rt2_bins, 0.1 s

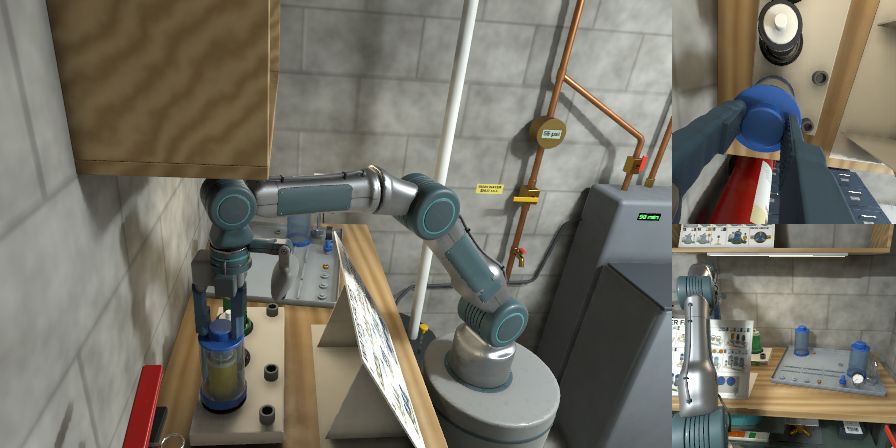R 449 475 195, 0 -1 -100, -93 -37 1, 42. Base. Camera 51 1014 720, 34 -84 -42, -91 -40 7

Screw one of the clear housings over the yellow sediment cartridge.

0 128 132 128 129 128 84 166 128 128 128
